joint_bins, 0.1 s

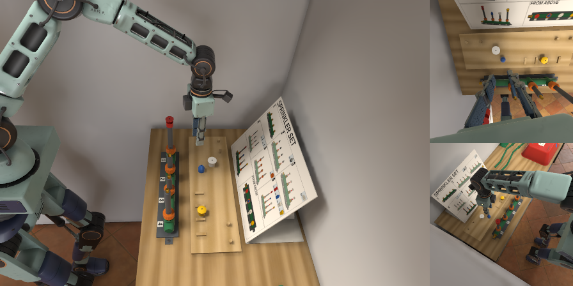R joints -41 41 -36 88 26 60 -16, 551 157 190, -1 0 -100, 24 -97 0, 35. Torso joints 412. Base. Camera 507 -563 912, 10 69 -72, 100 -6 8

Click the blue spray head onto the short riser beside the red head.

132 138 132 125 131 122 129 64 128 128 128 128
